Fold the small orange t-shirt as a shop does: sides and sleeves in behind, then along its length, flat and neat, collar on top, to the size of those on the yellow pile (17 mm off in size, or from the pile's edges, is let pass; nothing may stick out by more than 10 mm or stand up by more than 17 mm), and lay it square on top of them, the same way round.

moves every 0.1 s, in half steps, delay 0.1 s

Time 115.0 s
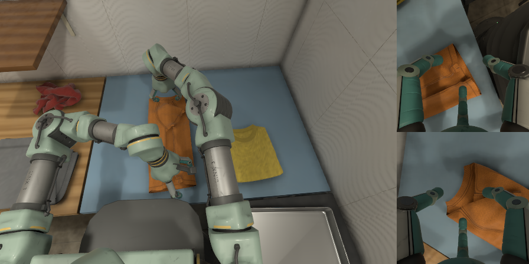C558 R469666397497597526510526404078t500453646i541524646m459523647e510599324 L486662300525596490517486403081t500548647i542476647m459476647e406621321

R501510496 L483492501501490504500
R499514496 L479492502501486504500
R501516496 L477490501501484504500
R501518496 L474490502499482504500
R501518496 L474490502498482506500
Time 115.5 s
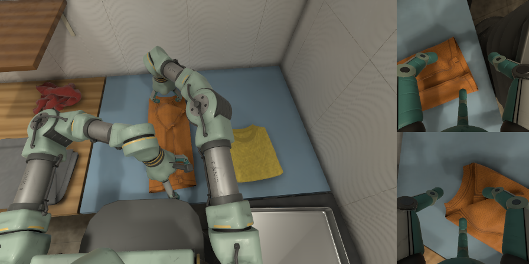C558 R469669397497597526510526404078t500453646i541524646m459523647e510601324 L482661301524597492526486405099t500558647i550471647m450471647e403619321

R502518494 L472490502500482506500
R502516494 L470490503500482506500
R502514494 L468490502500480506500
R501512496 L467490504500478506500
R501512496 L467490504500478506500
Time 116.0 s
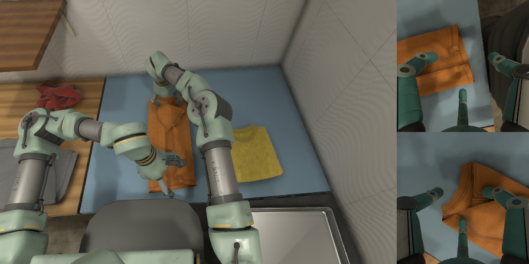C558 R469673397497597526510526404078t500453646i541524646m459523647e511603324 L476660302520598495540487409099t500558647i550471647m450471647e398617320

L465490506499478508500
Rt500497500i502501500m498501500 L465490506499478508500
R503498499 L463490505499476508500
R502496501t500496500i504502500m496502500 L463490505500476506500
R501496503i504503500m495503500 L462492507498476506500
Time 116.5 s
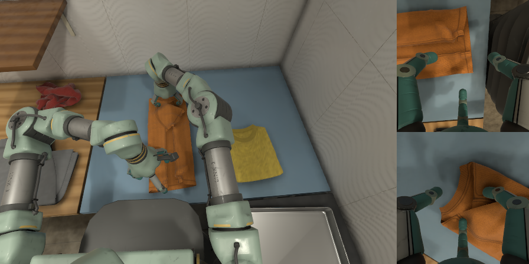C558 R469674397497597526510526404082t500450646i542524646m458524646e511604325 L468658304516599498555489417099t500558647i550471647m450471647e393614319

R502496501t500497500i505503500m494503500 L462492507498476508500
R502498501t500497500i506503500m494504500 L462492507498476508500
R504498499t500496500i506503500m494504500 L462492507499476508500e473496492
R504498499t500496500i506503500m494504500 L462494509499476508500e471498491
R504496499t500496500i506503500m494504500 L463494509499476508500e471496491
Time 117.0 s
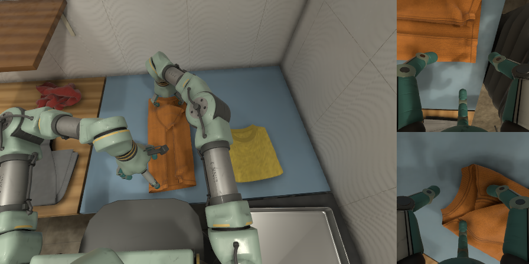C558 R470674398497597526510526404096t500445646i549528646m451528647e510605325 L460657306511599499569491428099t500558647i550471647m450471647e387613317

R504496501t500497500i506503500m494503500 L463494509500476506500e474496490
Rt500496501i506503500m494503500 L464494507500476506500
R502498501t500497500m495503499 L464494507500478506500
R503498499t500496500i505503499m495503499 L466496508500478506500
R504498499 L468496509500480506500
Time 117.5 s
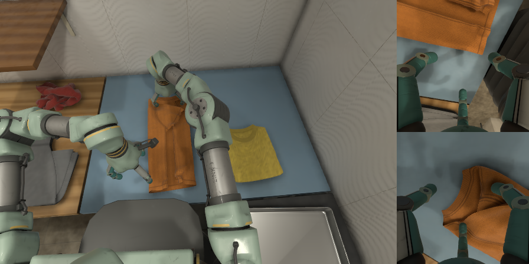C558 R470674399497597526510526404109t500440647i555532647m444532646e509605325 L452656308507600500580494440099t500558647i550471647m450471647e381612315

R504496499t500496500i505503500m496502500 L468496509500480506500
R504496499t500497500 L470496507500482506500
R504496499t500496500i504502500m496502500 L472496508500482506500
R504496499t500497500 L475498507500484506500
L475498507498484506500
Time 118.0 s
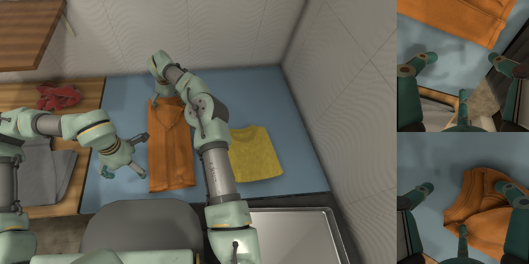C558 R470674400498597526510526404120t500435647i560535646m440535646e509606325 L446656310503600500587498451099t500558647i550471647m450471647e377610313

R503498499i501500500m499500500 L477498505499486504500
Ri500499500m501499500 L482496505499488504500
Ri499499500m503498500 L489496503
hold
Ri498499500
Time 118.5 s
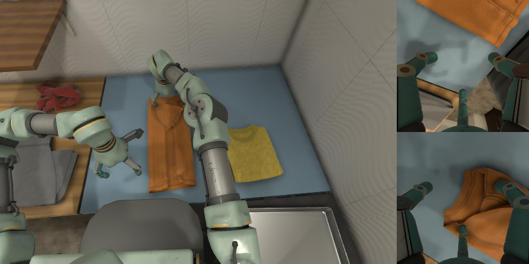C558 R470674400498597526510526404119t500434647i560534646m442534646e509606325 L442656311500600500591500458099t500558647i550471647m450471647e374609312

L501498498
Ri498499500
hold
R503490497
R503480497i499499501m501500501
R503468497
R502458494
R502450494
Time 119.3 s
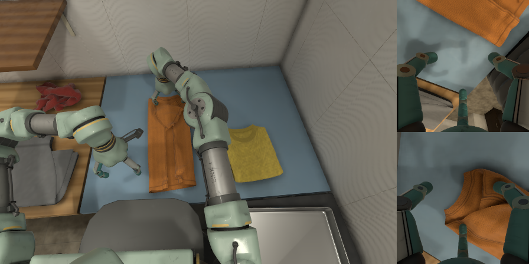C558 R471670400498597526510526404117t500434647i558533647m442534647e509604324 L442656311500600500591500458099t500558647i550471647m450471647e374609312

R502448494
R502450494i500501500
R501454496
R502466494
hold
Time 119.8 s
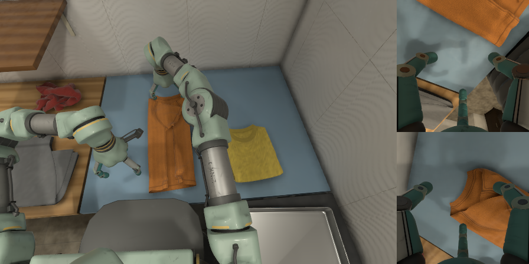C558 R470661400498597526510526404117t500434647i557533647m443534647e508599323 L442656311500600500591500458099t500558647i550471647m450471647e374609312

R502490494
hold
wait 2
B499500500
B492500501
B479499503
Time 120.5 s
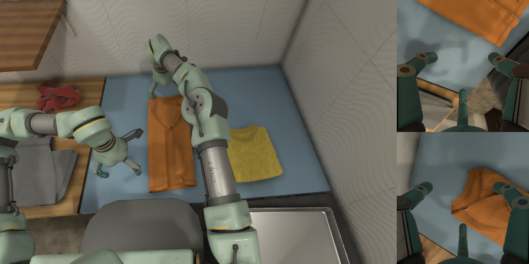C558 R470660400498597526510526404117t500434647i557533647m443534647e508599322 L442656311500600500591500458099t500558647i550471647m450471647e374609311

B464497505
B450496507
B441495509
B435495510
B435495510
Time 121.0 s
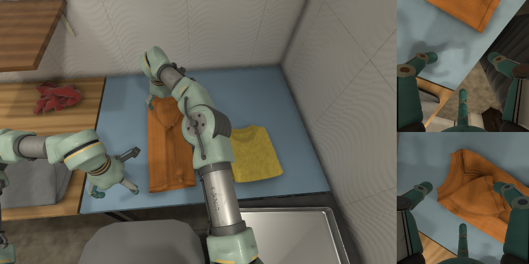C558 R469659378497596526512526404117t500434647i557533647m443534647e509598299 L443656288500600500592500460099t500558647i550471647m450471647e375609284

B439496509
B448497508
B461497506
B475498504
hold
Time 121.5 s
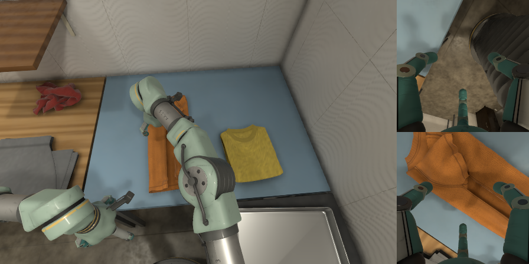C558 R468659352496596526515527405117t500434647i557533647m443534647e509600277 L444655261500600500593500463099t500558647i550471647m450471647e376610259

hold
hold
hold
hold
hold
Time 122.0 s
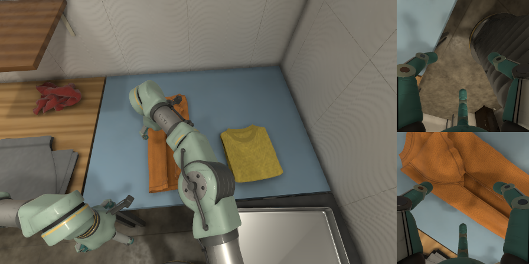C558 R468660352496597525515526405117t500434647i557533647m443534647e509599277 L444656262500600499593500463099t500558647i550471647m450471647e376609258

hold
hold
hold
hold
hold
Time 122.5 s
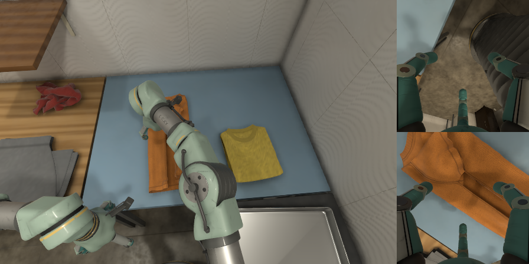C558 R468660351496597526515526405117t500434647i557533647m443534647e509599276 L444656261500600500593500463099t500558647i550471647m450471647e376609258

hold
R507496479499498502500t500502500m500499500
R512494462497496501500t500510500i493495500m508495500
R518490443497492503500t500512500i491494500m509494500
R522490431494490505500i491494500m510495500
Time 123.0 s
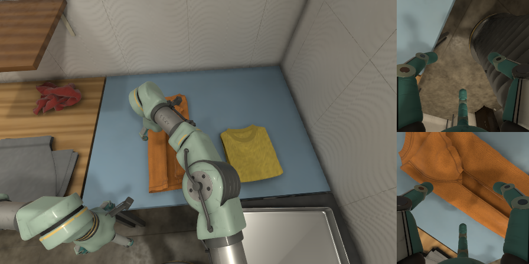C558 R469660348495597525516525405108t500439647i554531647m446531647e516594276 L444656261500600500593500463099t500558647i550471647m450471647e376609258

R524490426494490505500t500505500i491495500m508495500
R524492424492490506500t500503500i497498500m504498500
R524492424492488506500t500504500i496498500m503498500
R524494424492486506500t500502500i490494499m510494499
R522496425492486506500t500498500i498499500m502499500
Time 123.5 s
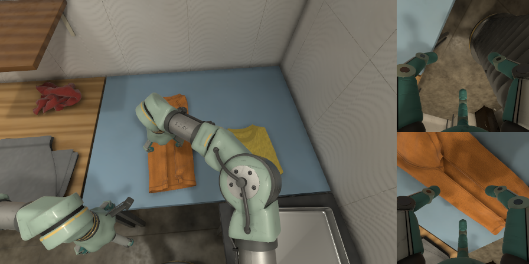C558 R473658334490597521523522405087t500448647i545526647m455526647e532586275 L444656261500600500593500463099t500558647i550471647m450471647e376609258

R521500427492486506500t500505499i495497499m505497499
R520504431492486506500t500501500i504502500m496502500
R521506435492486506500i503502500m497502500
R519510439492486506500
R518512445491486508500
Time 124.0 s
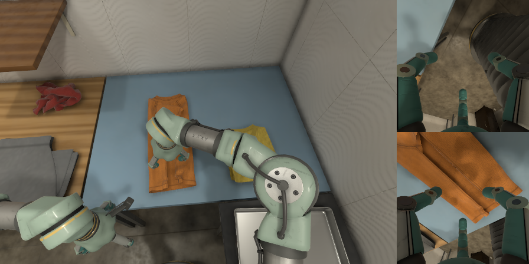C558 R477659319485598514531518407083t500450647i543525647m457525647e544584272 L444656261500600500593500463099t500558647i550471647m450471647e376609258

R515516452491484508500
R513518458490484505500
R511520466492486506500
R508522469492486506500
R508524475494488506500
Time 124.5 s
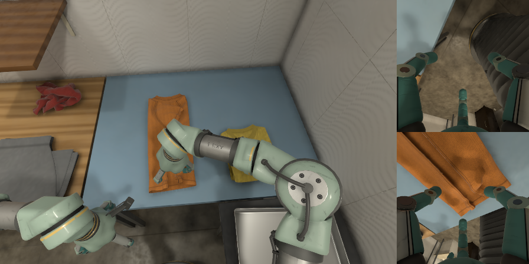C558 R480663310479598506540514410085t500449647i544525647m457525647e552587272 L444656261500600500593500463099t500558647i550471647m450471647e376609258

R506524481492488506500
R505526485492488504500
R503524490494490505500
R502522492495490503500
R501520496497492503500
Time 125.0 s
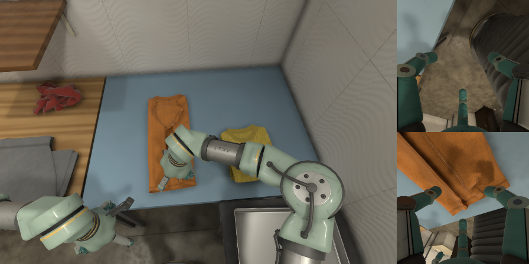C558 R481669307475597500547512413085t500449647i544525647m457525647e554592273 L444656261500600500593500463099t500558647i550471647m450471647e376609258

R497514497
R491506495
R487502494
R483500493
R481500494
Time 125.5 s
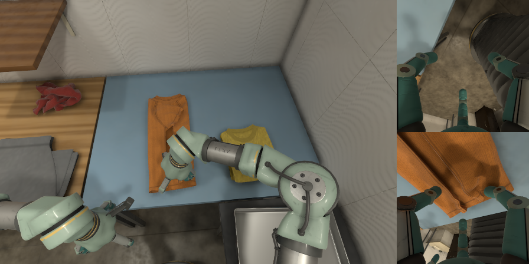C558 R480671306474597498550511414085t500449647i544525647m457525647e553594274 L444656261500600500593500463099t500558647i550471647m450471647e376609258

R479500493
R479498493
R479498493
R478498491
R476498490
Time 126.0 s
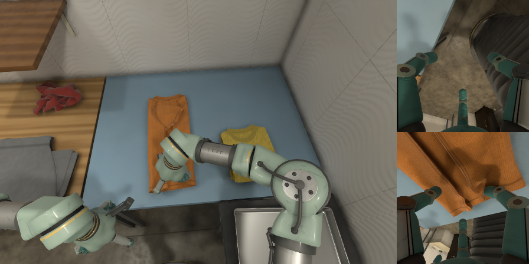C558 R476672305474597498550511414085t500449647i544525647m457525647e550594275 L444656261500600500593500463099t500558647i550471647m450471647e376609258

R474496490
R474496490
R473496492
R474496490
R475494492
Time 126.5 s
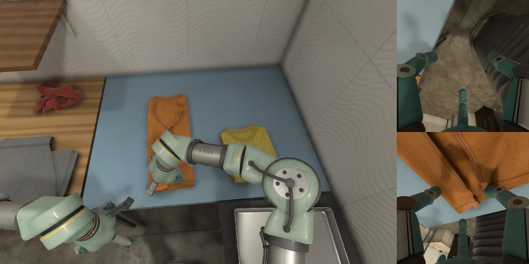C558 R470671304474597498550511414085t500449647i544525647m457525647e546594276 L444656261500600500593500463099t500558647i550471647m450471647e376609258

R477492493
R481488494
R485486495
R490482497
R492480498
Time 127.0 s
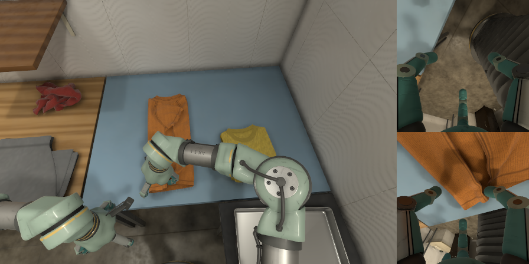C558 R466670303474597498550511414085t500449647i544525647m457525647e543593276 L444656261500600500593500463099t500558647i550471647m450471647e376609258

R494478498
R496476499
R498478499
R500478500
hold
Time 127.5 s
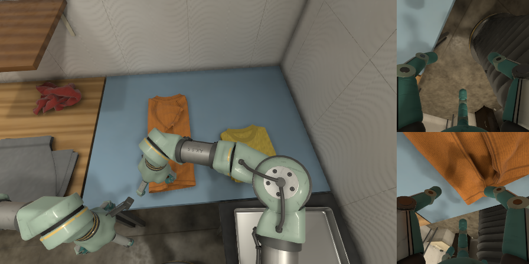C558 R465666303474597498550511414085t500449647i544525647m457525647e542591275 L444656261500600500593500463099t500558647i550471647m450471647e376609258

hold
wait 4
R498498499
hold
hold
hold
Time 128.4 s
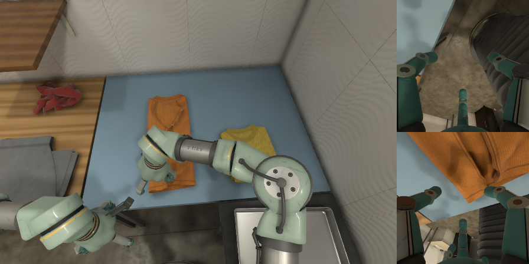C558 R465665303474597498550511414085t500449647i544525647m457525647e542590275 L444656261500600500593500463099t500558647i550471647m450471647e376609258

hold
R508496507499502497500t500492500i507504500m492504500
R514494517499506497500t500488500i511506500m489506500
R521492528500510494500
R523492533500512494500e487494500
R524494537501512492500
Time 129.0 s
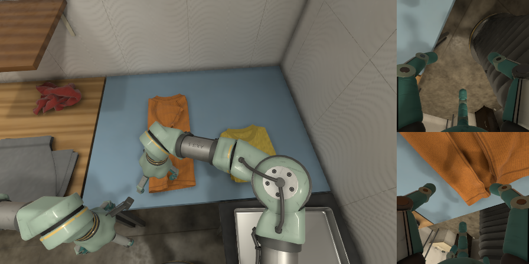C558 R467664307477597498546509412108t500438647i554531647m446531647e541590275 L444656261500600500593500463099t500558647i550471647m450471647e376609258

R526496538499514491500
R526498538499514489500
R524500537499516489500
R523504534499516489500
R521510532499518489500
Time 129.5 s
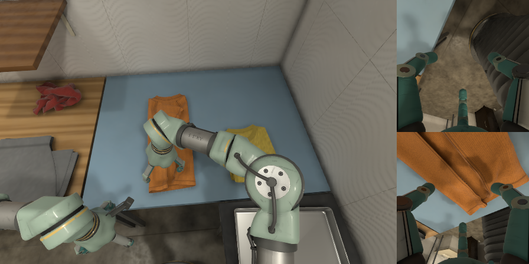C558 R472664316483599499537506407109t500437647i554531647m446531647e538589275 L444656261500600500593500463099t500558647i550471647m450471647e376609258

R520514529499518489500
R519516527500518487500
R516520522500516487500
R513522519499516489500
R510524514499516489500
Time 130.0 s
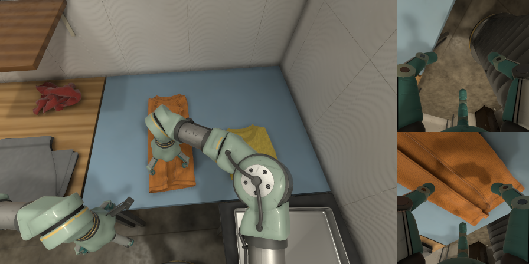C558 R476668321492600500526502403109t500437647i554531647m446531647e533591276 L444656261500600500593500463099t500558647i550471647m450471647e376609258

R507526511499516489500
R506526508501514490500
R505528504501512492500
R503524503500512494500
R502522501500510494500
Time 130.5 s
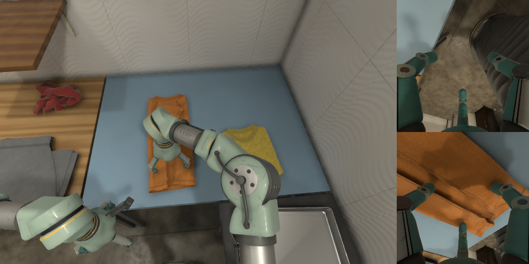C558 R477674324498600500516501401109t500437647i554531647m446531647e529594277 L444656261500600500593500463099t500558647i550471647m450471647e376609258

hold
R501506496
R502500492
R502500488i500501500
R503500484
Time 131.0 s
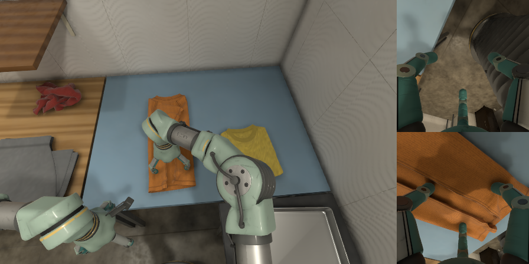C558 R478676323500600500514500401109t500437647i555531647m446531647e528595278 L444656261500600500593500463099t500558647i550471647m450471647e376609258

R502500482m500501500
R503500478500502500500
R503500478
R503500476m500502500
R504498474
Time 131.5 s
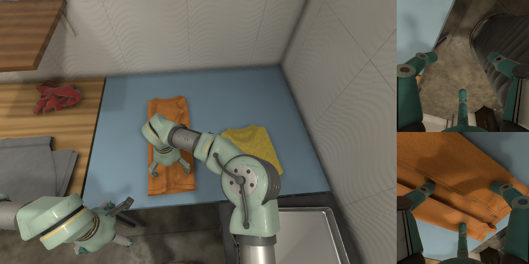C558 R478676320500600500513500401110t500437647i555531647m445531646e530593277 L444656261500600500593500463099t500558647i550471647m450471647e376609258

R505498472i499501500
R505500472
R503500471
R503500471i500501500
R503498470
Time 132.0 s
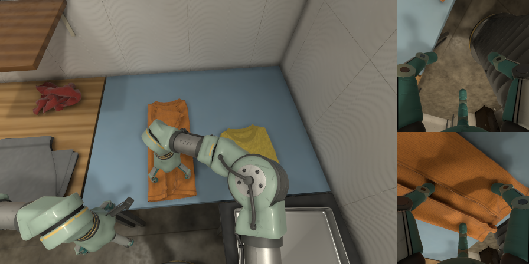C558 R478676314500600500513500401110t500437647i554531647m445532646e532591277 L444656261500600500593500463099t500558647i550471647m450471647e376609258

R505500470500502500500
R505500470
R505500472
R503498471
R503500471
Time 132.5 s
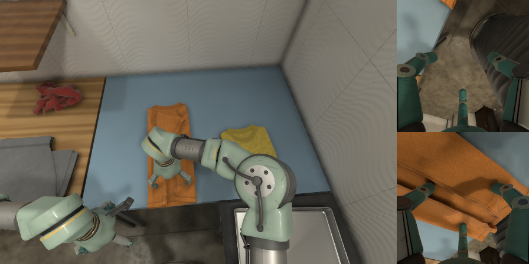C558 R479676309500600500512500401110t500437647i554532647m445532646e535590276 L444656261500600500593500463099t500558647i550471647m450471647e376609258

R505500472
R504500474
R504498474
R503498476500502500500m500500501
R503498476
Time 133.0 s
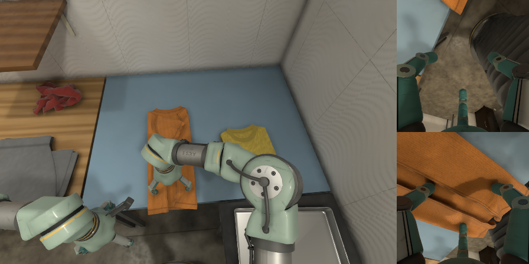C558 R480676304500600500512500401110t500437647i554532647m445532647e537588275 L444656261500600500593500463099t500558647i550471647m450471647e376609258

R502500480
R502500482
R503500484m501500500
hold
R502500492
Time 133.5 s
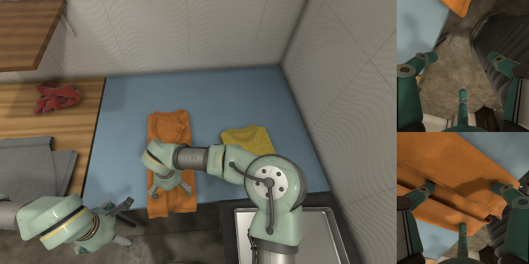C558 R480676301500600500511500401110t500437647i554532647m445531647e539587275 L444656261500600500593500463099t500558647i550471647m450471647e376609258

hold
Rm501501499
hold
Ri501500500
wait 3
Rm500500501
hold
R499498497
R496498499502502501500
R492500498
R490500497502504501500i500501500
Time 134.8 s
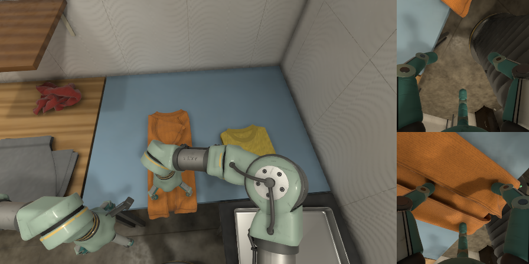C558 R480676300500600500510500401110t500437647i555531647m446532647e538587275 L444656261500600500593500463099t500558647i550471647m450471647e376609258

R489500496500504500500
R488500498
R486500498500504500500
R486500498500504500500i499500501
R484498497m499500500
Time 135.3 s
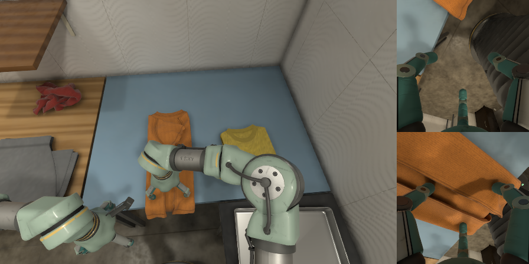C558 R478676300500600500508500400110t500437647i556532646m446532647e536587275 L444656261500600500593500463099t500558647i550471647m450471647e376609258

R486498498502504501500i498500501
R486500498502504501500
R486500498502504501500i497499500
R489500496500504500500
R489500496500504500500
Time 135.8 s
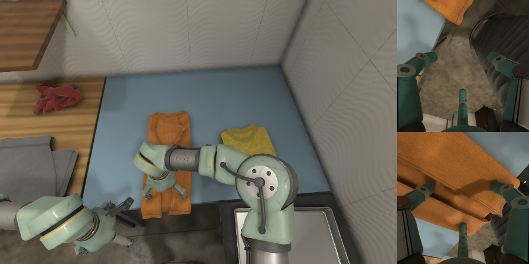C558 R475676300500600500505500400110t500437647i555532647m446532647e534588275 L444656261500600500593500463099t500558647i550471647m450471647e376609258

R490500497i498499500
R490496497t500504500i496497500m503497500
R494488498502502501500
R499476497t500501500i499499500m501499500
R503464499t500513500i482490500m517490500
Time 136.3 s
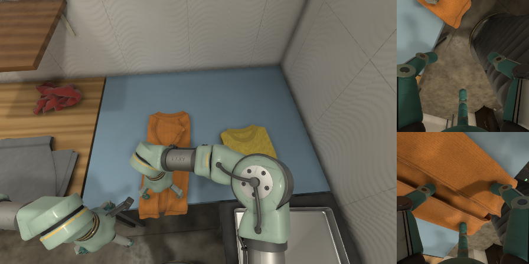C558 R473676300500600500503500400103t500441647i552530647m448530647e533587275 L444656261500600500593500463099t500558647i550471647m450471647e376609258

R503456497t500525498i468482495m532482495
R503456497t500499500i501501500m499501500
R501460496t500490500i512507500m488507500
R501474496
hold
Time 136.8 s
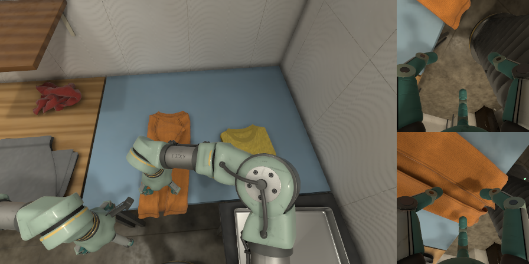C558 R473668299500600500503500400091t500445647i545526647m455526647e534582273 L444656261500600500593500463099t500558647i550471647m450471647e376609258

hold
hold
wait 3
Le494476494
Le493450487
Le491426481
